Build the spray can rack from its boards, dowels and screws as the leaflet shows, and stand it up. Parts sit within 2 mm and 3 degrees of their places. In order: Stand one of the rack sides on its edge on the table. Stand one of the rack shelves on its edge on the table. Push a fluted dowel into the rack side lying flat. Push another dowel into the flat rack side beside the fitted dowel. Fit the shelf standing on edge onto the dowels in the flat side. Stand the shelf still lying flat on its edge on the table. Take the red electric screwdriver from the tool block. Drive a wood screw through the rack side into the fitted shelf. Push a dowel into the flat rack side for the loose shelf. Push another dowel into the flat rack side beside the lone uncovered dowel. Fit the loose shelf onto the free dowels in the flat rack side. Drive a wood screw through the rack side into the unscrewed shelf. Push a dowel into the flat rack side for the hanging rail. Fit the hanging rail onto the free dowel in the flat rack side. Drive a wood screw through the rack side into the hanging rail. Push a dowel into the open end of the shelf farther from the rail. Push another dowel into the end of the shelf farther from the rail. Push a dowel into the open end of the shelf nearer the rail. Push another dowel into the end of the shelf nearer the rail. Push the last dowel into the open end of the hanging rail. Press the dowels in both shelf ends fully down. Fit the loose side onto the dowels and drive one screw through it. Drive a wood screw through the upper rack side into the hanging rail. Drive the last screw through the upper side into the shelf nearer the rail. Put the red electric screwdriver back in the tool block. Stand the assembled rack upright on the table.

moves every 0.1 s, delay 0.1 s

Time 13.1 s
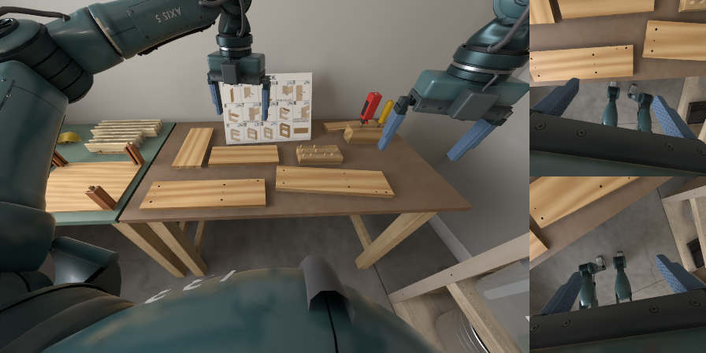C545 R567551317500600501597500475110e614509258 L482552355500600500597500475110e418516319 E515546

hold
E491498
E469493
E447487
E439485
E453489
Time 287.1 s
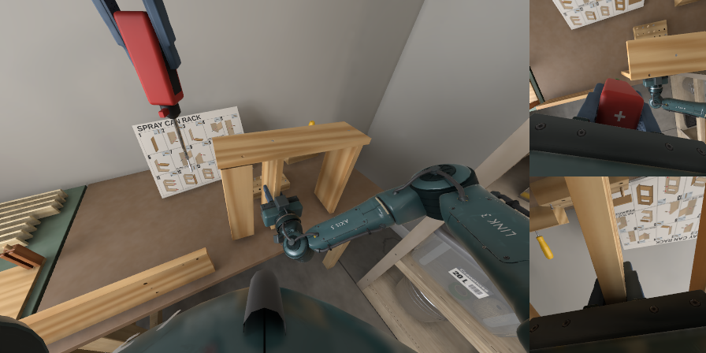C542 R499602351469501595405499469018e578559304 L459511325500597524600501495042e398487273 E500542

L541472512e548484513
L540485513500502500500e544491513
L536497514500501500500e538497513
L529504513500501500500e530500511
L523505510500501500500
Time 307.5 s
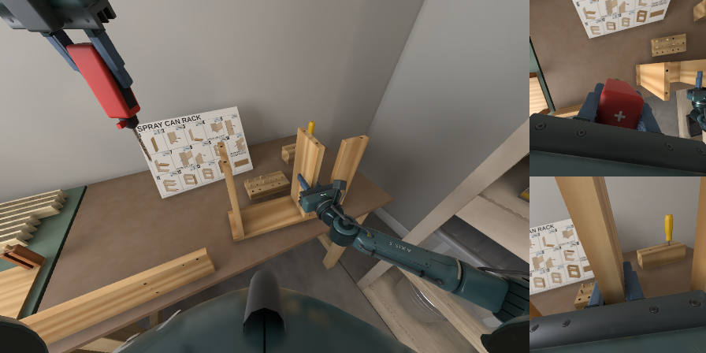C542 R527596360469500595595501531021e605587265 L431521332500597526600500501042e383498268 E500542

hold
hold
R500501499
hold
hold
hold
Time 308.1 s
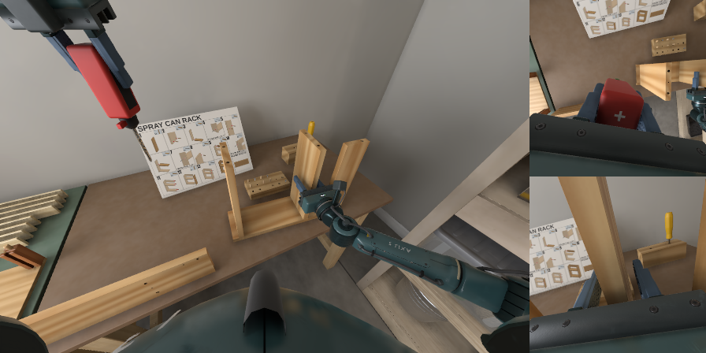C542 R527598360469501595595501531045e606587265 L431521332500597526600500501042e383499268 E500542

R502500492
R505500483
R510500471
R512499462
R514499456e521487473
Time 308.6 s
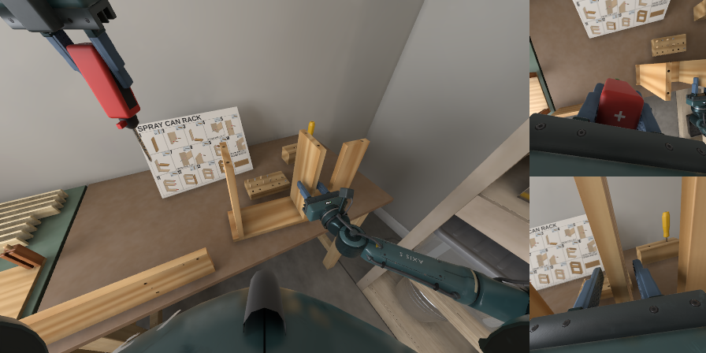C542 R530598351469501595595501531045e609586261 L431521332500597526600500501042e383498268 E500542

R513499456e520485475
R511499466
R507500477
R503500489
R501500496
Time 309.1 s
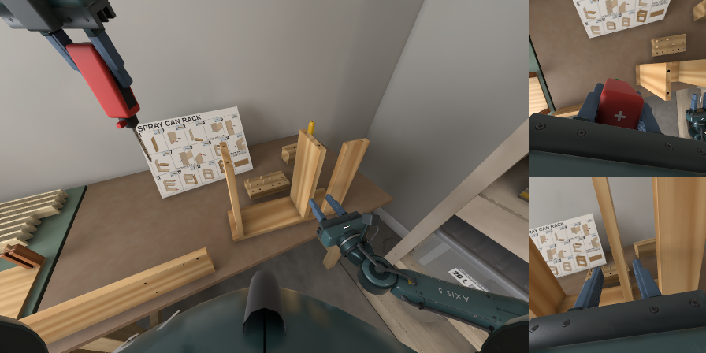C542 R536597334469501595595501531045e618580249 L431521332500597526600500501042e383498268 E500542

hold
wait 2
B500503500
B499509501
B497515501
B496521501
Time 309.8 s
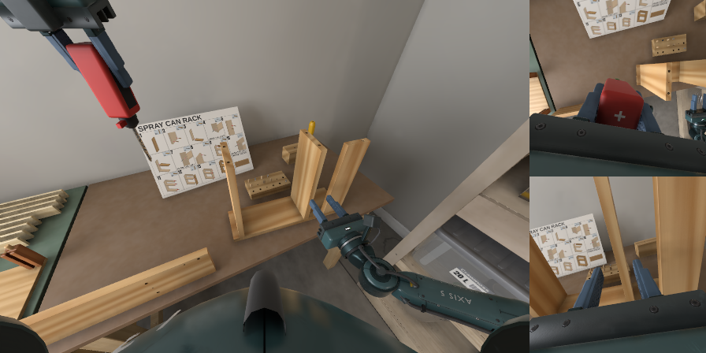C542 R535597334469501595595502531045e618579248 L431521332499597526600500501042e382498268 E500542

B496527501
B496532502
B495534502
B494536502
B494537502
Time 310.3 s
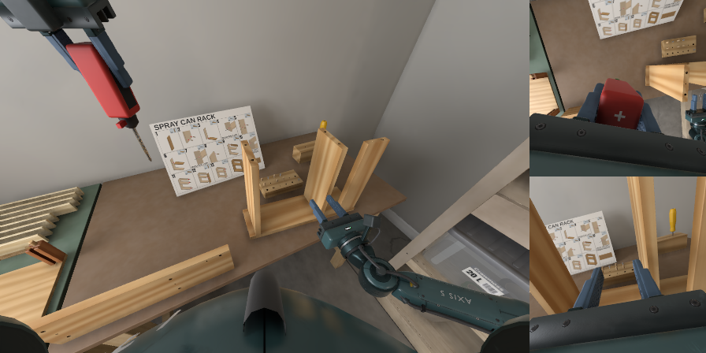C542 R536597334469501595595501531045e618579248 L431521332500597526600500501042e383498268 E500542

B495536502
B495534502
B495532502
B496528502
B497523501
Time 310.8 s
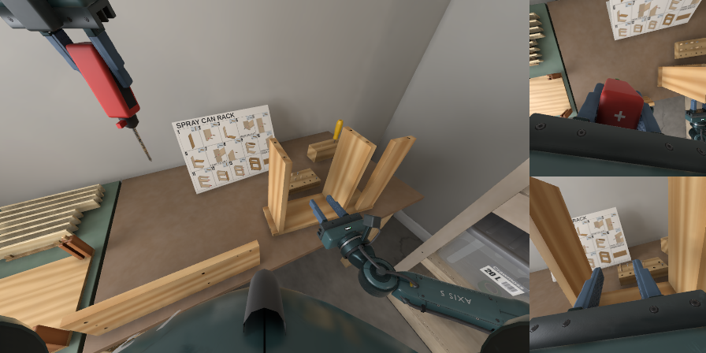C542 R536597334469501595595501531045e618579248 L431521332500597526600500501042e383498268 E500542

B498518501
B498512501
hold
hold
hold
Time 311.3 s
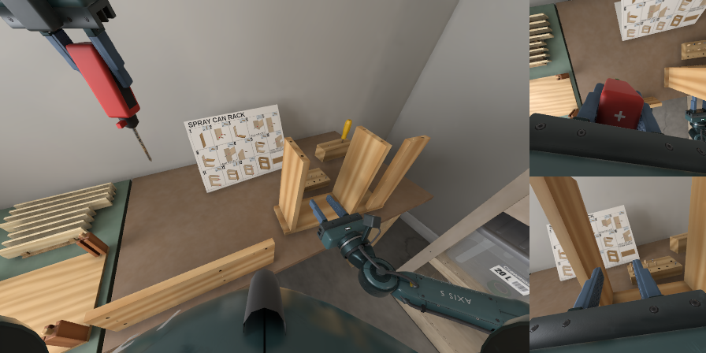C542 R536597334470501595595501530045e619579249 L431521332500597526600500501042e383498268 E500542

hold
hold
R510498504496502499474
R521496509490503499500
R531495517484505498500
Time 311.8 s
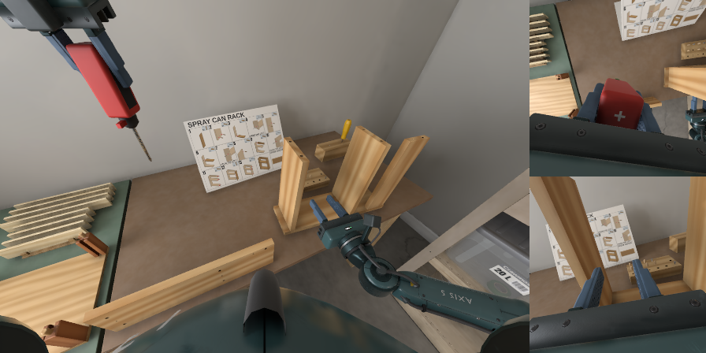C542 R538597335471505596596502529036e620575249 L431521332500597526600500501042e383498268 E500542

R533497525479507498500
R523506534477508498500
R508517541476508498500
R497525545475508498500e478508549
R493527546475507497500
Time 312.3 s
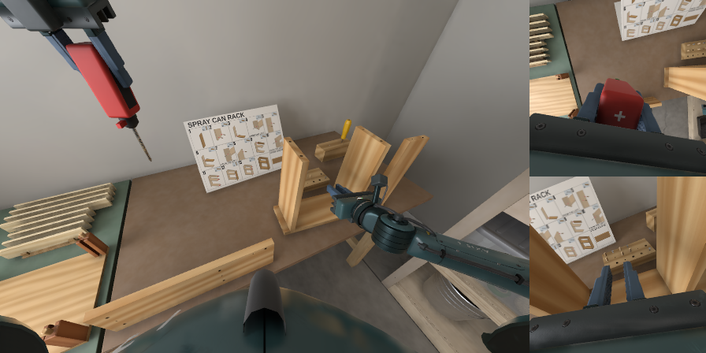C542 R549599349482537591598506517019e621569257 L431521332500597526600500501042e383498268 E500542

R491527546475507497500
R491527545475508498500
R491527544476508498500
R491526543476507498500
R492523539478507498500
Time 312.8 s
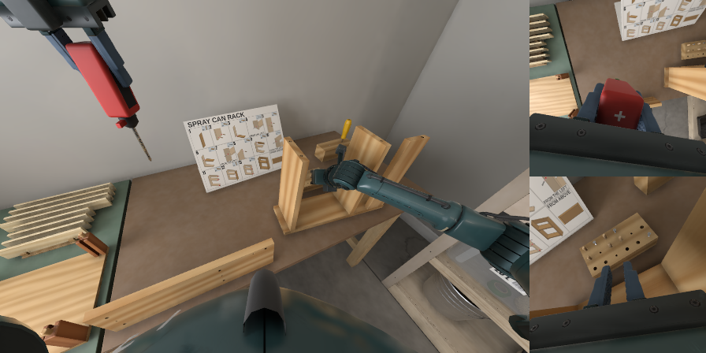C542 R544613373495573568600505501019e602572284 L431521332500597526600500501042e383498268 E500542

R493519534481506498500
R495516527485505498500
R497512521489504499500
R498509514492503499500
R499506508495502499500
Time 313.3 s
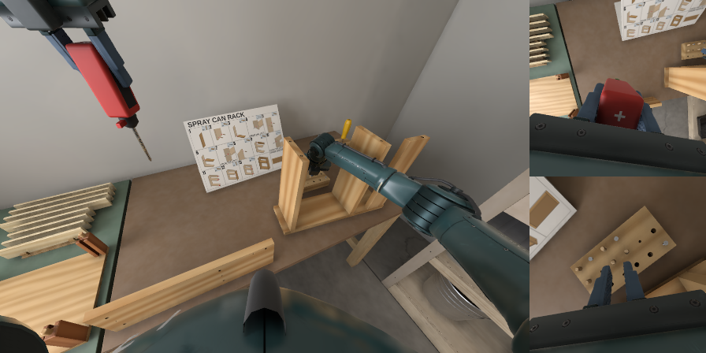C542 R540622390503591541600501491019e577568302 L431521332500597526600500501042e383498268 E500542

R500503504
hold
hold
hold
R498507501
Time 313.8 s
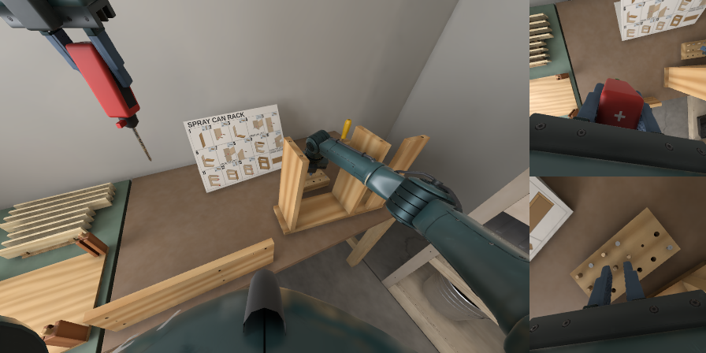C542 R540623392504593537599500489019e570566304 L431521332500597526600500501042e383498268 E500542

R495514502500500501500
R495517502
R499514501
R500509500
hold
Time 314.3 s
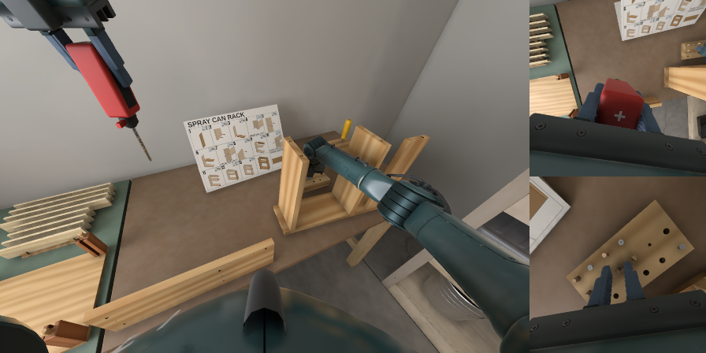C542 R539630393503593537599500489019e567568304 L431521332500597526600500501042e383498268 E500542

hold
R500499500501501500481
hold
R501500500500500500500
hold
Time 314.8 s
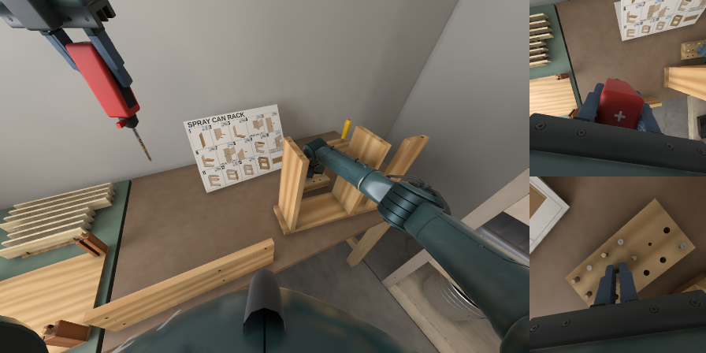C542 R539630393504592538599501489007e567569304 L431521332500597526600500501042e383498268 E500542

hold
hold
R500493500
R500485499e508492501
R499473496500497500500
R498465490500493500500
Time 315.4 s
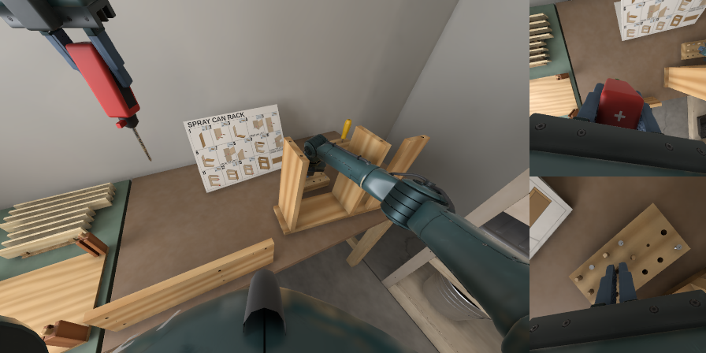C542 R539626392504593538599500489006e568568304 L431521332500597526600500501042e383498268 E500542

R497457482500486500500
R495453474499480500500
R494452469499476500500
R494452468499475500500
R494452468499476500500e528481491
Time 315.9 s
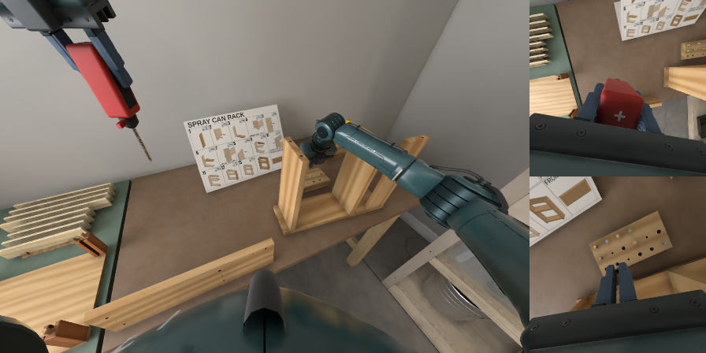C542 R536601379491592537597500525006e587561300 L431521332500597526600500501042e383498268 E500542

R494451468499476500500
R494452467499476500500
R494451467499476500500
R494451468500476501500
R494451468500476501500
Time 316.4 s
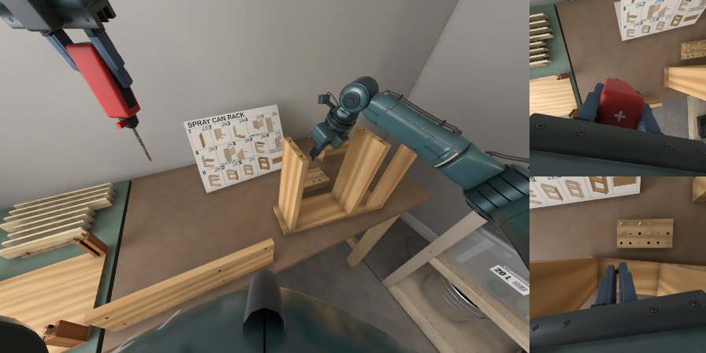C542 R534578364478593531581499559006e596553297 L431521332500597526600500501042e383498268 E500542

R495451467499478500500
R495451467499482500500
R493455469499489500500
R489461471500495500500
R481476474e494486505
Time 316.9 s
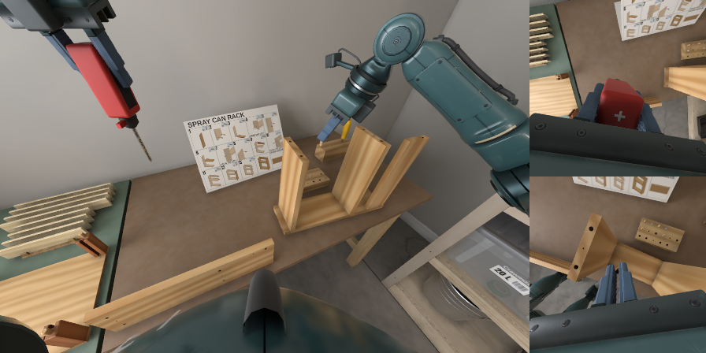C542 R531554347470593523560500580006e599544296 L431521332500597526600500501042e383498268 E500542

R475493479e492492506
R473504485
R476507489499499501500
R483506492
R490504495
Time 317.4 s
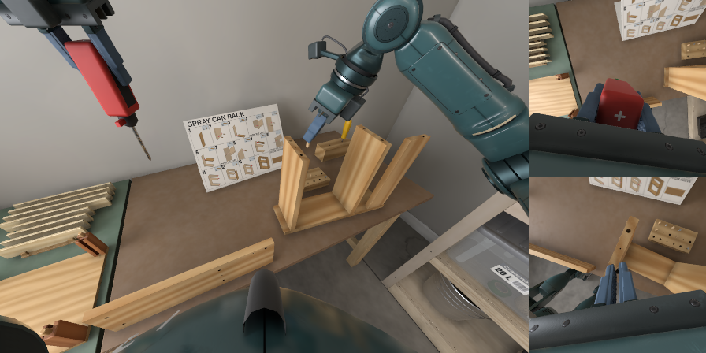C542 R520551338470593522559500581006e595540299 L431520332500597526600500501042e383498268 E500542

R495502498
hold
R500500500
hold
R501500500
R500505499
R499510498
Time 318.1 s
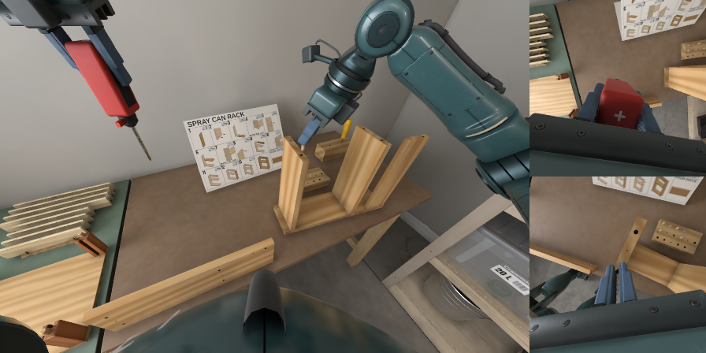C542 R518552338470593522559500581006e594541300 L431520332500597526600500501042e383498268 E500542

R499512498
R500510499
R501506500
R500502500500500500510
R500502500500500500507
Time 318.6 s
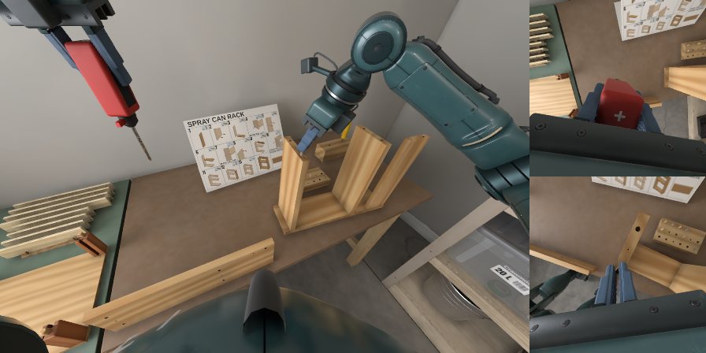C542 R518557337469593522559500581006e595543299 L431520332500597526600500501042e383498268 E500542

hold
hold
R500498499
R500491499
R500485499
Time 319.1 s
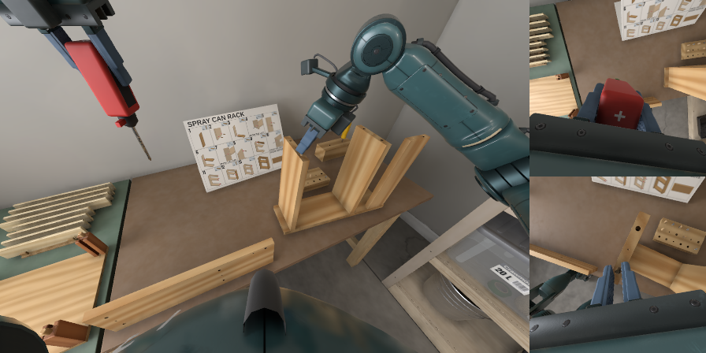C542 R518557337469593522559500581013e595543299 L431520332500597526600500501042e383498268 E500542

R500487500
hold
hold
R500500500500500500487
hold
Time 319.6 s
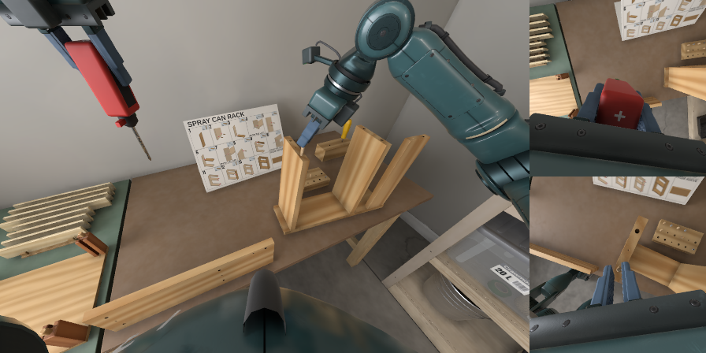C542 R518553337469593522559500581013e594541300 L431520332500597526600500501042e383498268 E500542

hold
hold
R500501500
R500507500
R501513499
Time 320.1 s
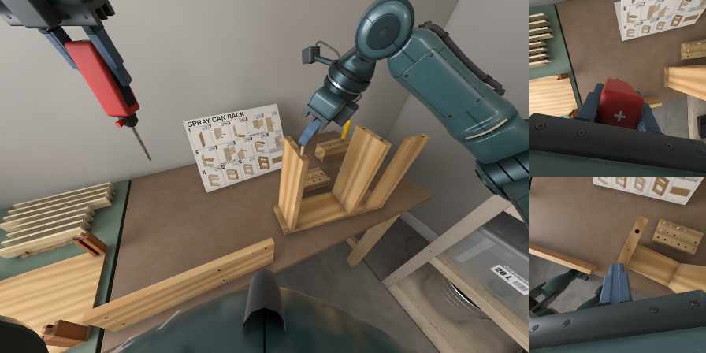C542 R517553337469593522559500581000e594541300 L431520332500597526600500501042e383498268 E500542

R501516499
R501519500
R501523500
R501525500
R501524500
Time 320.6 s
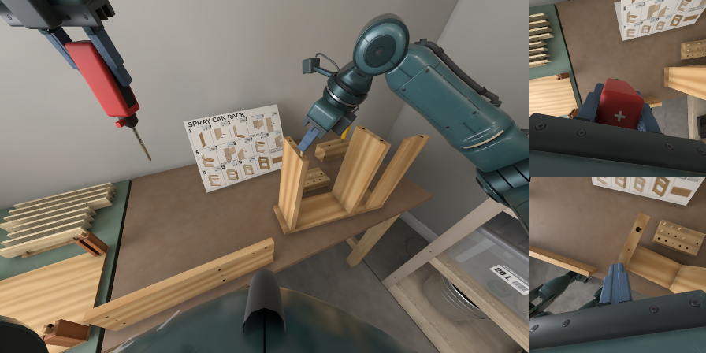C542 R518557337468592524559499581000e596544299 L431520332500597526600500501042e383498269 E500542

hold
hold
R500514500
R500506501496500497519
R500496504
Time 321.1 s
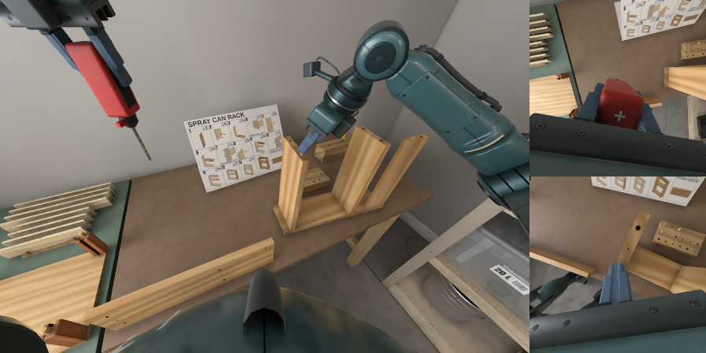C542 R518558337468591525559499581000e596545299 L431520332500597526600500501042e383498269 E500542

R501486511
R503485528
R506492545
R507499554
R507500556501500500500
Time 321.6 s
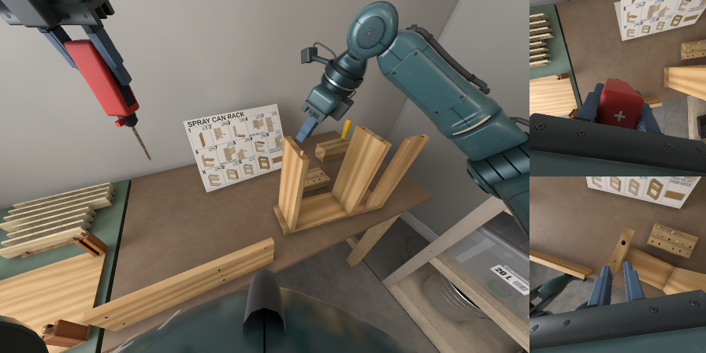C542 R519553348470593521559501581019e590541302 L431520332500597526600500501042e383498268 E500542

R508501555e478489511
R508502553e474486510
R507506549
R506514543
R505522534
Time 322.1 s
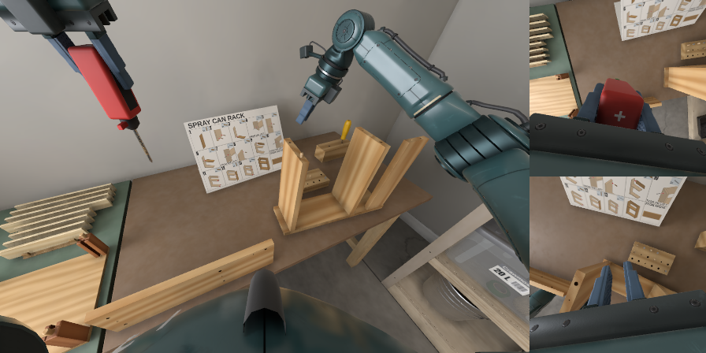C542 R522556375470593521559501581019e577537307 L431522332500597526600500501042e383499268 E500542

R504530525
R502540515
R501547508
R501553503
R501554501
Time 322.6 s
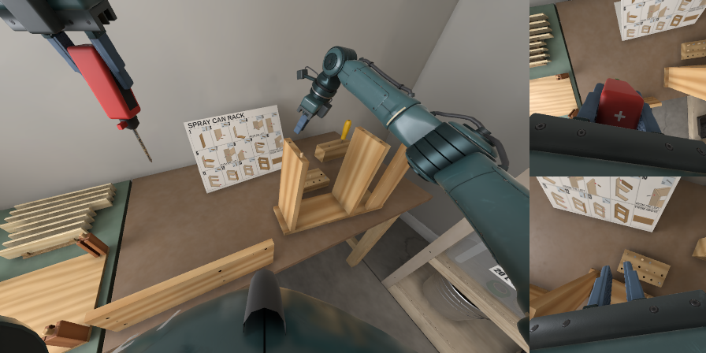C542 R524573387470593521559501581019e571543309 L431522332500597526600500501042e383499268 E500542

R501555500e505526496
R500556500
R500555499
R500553499
R501548499
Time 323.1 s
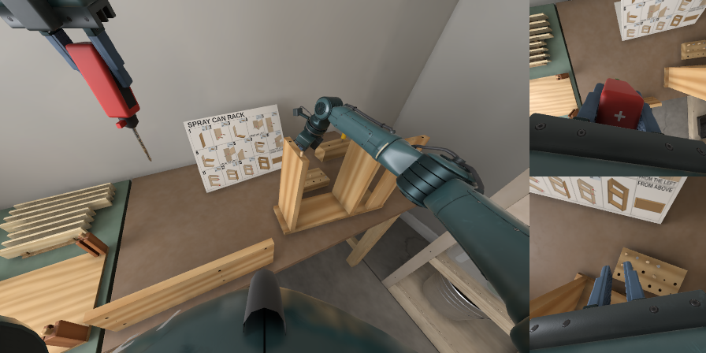C542 R524601387469593522559500581019e572556307 L431521332500597526600500501042e383498268 E500542

R500542500
R500534500
R500526500
R501517500501500499500
R500511499
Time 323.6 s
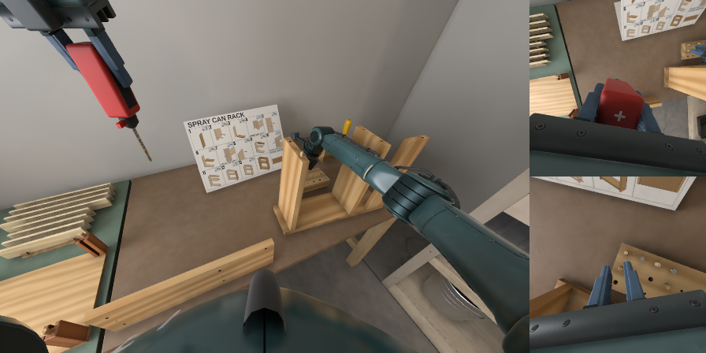C542 R524621387469593522559501581019e568565305 L431521332500597526600500501042e383498268 E500542

R500505500
hold
hold
hold
R500506499500500501500
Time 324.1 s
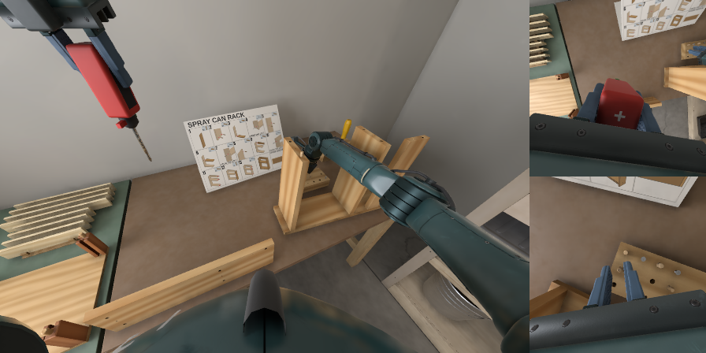C542 R524624387470593522559500581019e567566305 L431521332500597526600500501042e383498268 E500542

R501512499
R501515499
R501512500
R500508500
hold
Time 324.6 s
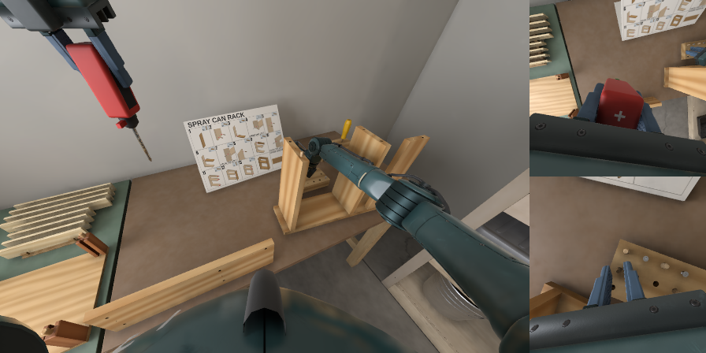C542 R524630387469592522559500581019e566568304 L431521332500597526600500501042e383498268 E500542

hold
R500499500500500500481
hold
hold
hold
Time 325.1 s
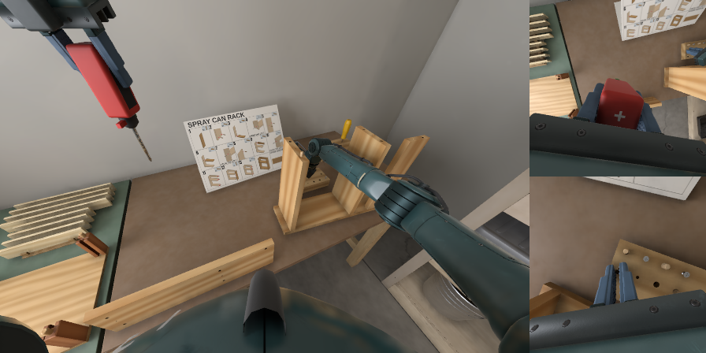C542 R524630387469592522559500581006e566568304 L431521332500597526600500501042e383498268 E500542

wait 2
R500493500
R500484500
R500472499e513488502
R499462496
R498453493
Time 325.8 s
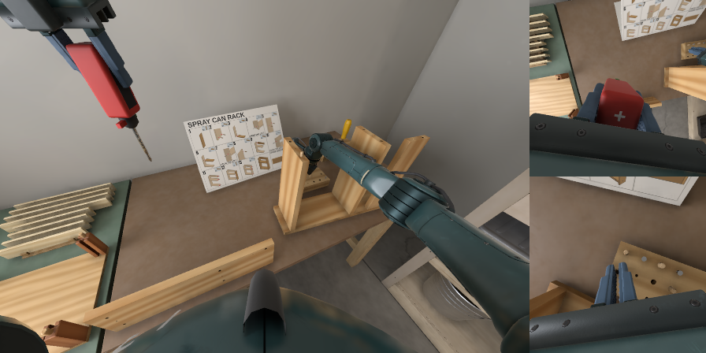C542 R524624387469592523559500581006e568566304 L431521332500597526600500501042e383498268 E500542

R496447490
R496444489
R496443489
R495443489e509475503
R495443489
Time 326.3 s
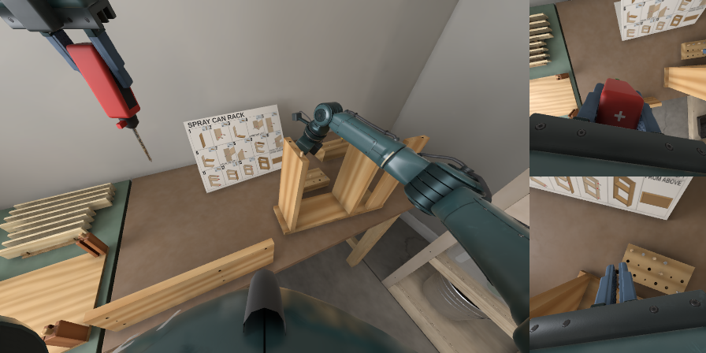C542 R522597382469592523559500581006e577557305 L431521332500597526600500501042e383498268 E500542

R495444488499500500500
R496444488
R496443489
R496444489
R495444489
